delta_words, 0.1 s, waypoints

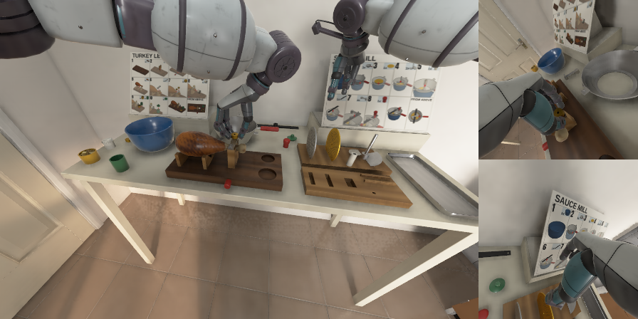R 368 151 624, 1 100 -1, 77 0 64, 59, tips 21 4 153, 21 112 155, 9 54 93. L -14 251 492, 0 100 0, 95 0 -31, 19, tips 22 -38 153, 34 -77 155, 9 -78 155. Base. Head 0 36. Camera 393, 0 59 80, 100 0 0

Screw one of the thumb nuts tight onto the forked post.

R right 0 close 1t500500500i500500500m500500499 L down 1 near 2 cw 38 close 16t500495499i500502500m500503499 B500500500 E500500
